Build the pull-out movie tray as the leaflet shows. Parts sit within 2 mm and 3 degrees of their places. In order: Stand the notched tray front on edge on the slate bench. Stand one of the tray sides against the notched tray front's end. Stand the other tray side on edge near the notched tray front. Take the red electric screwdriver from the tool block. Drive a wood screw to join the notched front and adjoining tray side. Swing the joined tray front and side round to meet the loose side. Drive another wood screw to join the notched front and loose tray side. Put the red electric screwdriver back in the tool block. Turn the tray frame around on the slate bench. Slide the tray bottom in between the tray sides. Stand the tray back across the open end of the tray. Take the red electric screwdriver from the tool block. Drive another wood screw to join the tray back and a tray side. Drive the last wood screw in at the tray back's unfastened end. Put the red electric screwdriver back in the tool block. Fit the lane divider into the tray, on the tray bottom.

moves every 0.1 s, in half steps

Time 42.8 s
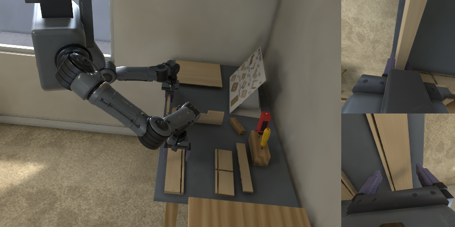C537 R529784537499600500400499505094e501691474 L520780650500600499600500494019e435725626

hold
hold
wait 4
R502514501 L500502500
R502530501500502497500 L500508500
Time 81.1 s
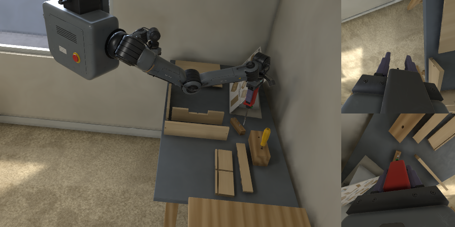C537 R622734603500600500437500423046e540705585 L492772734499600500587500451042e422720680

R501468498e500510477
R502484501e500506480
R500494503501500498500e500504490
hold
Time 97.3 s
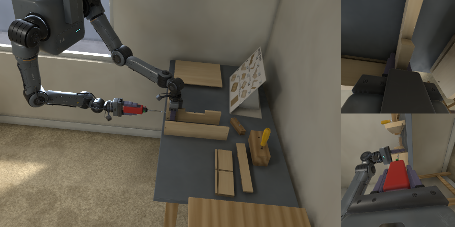C537 R475782627600500495500600497046e353744592 L526792624499600498494498400019e450724672

R506500499
hold
R503498500
hold
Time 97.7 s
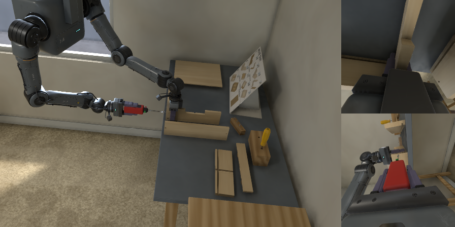C537 R476782627600500495499600497046e353744592 L526792624499600498494498400019e450724672

hold
hold
hold
R504498498
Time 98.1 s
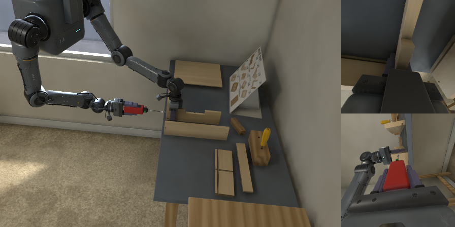C537 R476782627600500495499600497046e353744592 L526793624500600498494498400019e450724672

R510498500
R516498499
R518498499
R520496497
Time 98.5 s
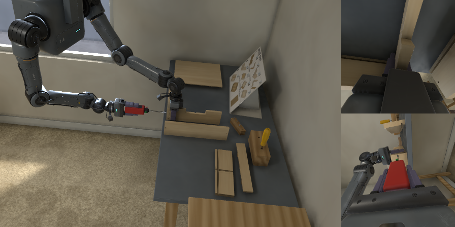C537 R478783627600501495499600497046e355744592 L527792624499600498495498400019e450723672

R520494497
R522494497
R522494497
R522494497
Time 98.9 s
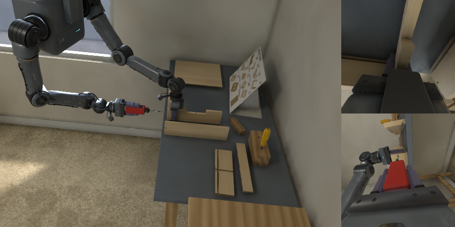C537 R478783627600500495500600497046e355744593 L527792624500600498495498400019e451723672

R524494495
R525494497
hold
R525496497
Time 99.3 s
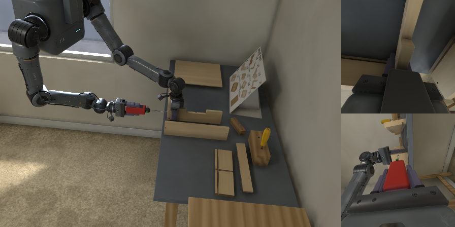C537 R479783627600499495500600497046e356744593 L528792624500600498495498400019e451723671

hold
R526496495
hold
hold
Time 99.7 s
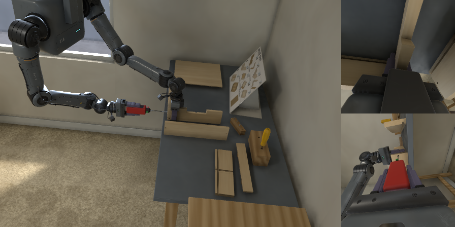C537 R480783627600499495501600497046e357744593 L528792625500600498495498400019e451723671

R525496497
R526496495
hold
hold
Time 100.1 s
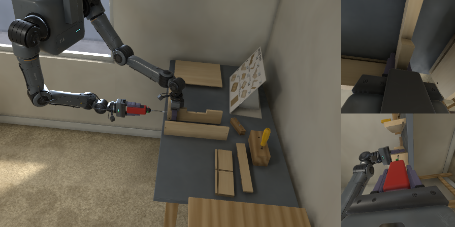C537 R480783627600499495501600496046e357744593 L528792625500600498495498400019e451723671

R525496497
R525496497
R526494495
hold
